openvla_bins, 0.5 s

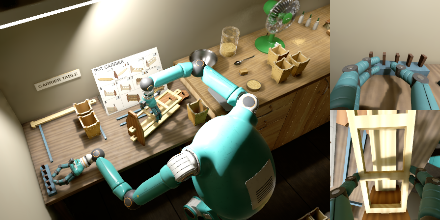R -81 21 1737, 4 64 77, 75 49 -44, 105, tips 0 -63 146, 12 59 147, -12 59 147. L -551 345 1567, -86 47 -17, -48 -66 59, 22, tips 0 20 145, 12 -19 147, -12 -19 147. Base. Camera 1443, -2 -66 -75

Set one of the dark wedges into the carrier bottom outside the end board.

128 128 128 128 128 128 183 128 128 128 128 128 128 128 128 128 110 138 122 128 129 129 45 128 128 128 128 128 128 128 128 128 128 128 128
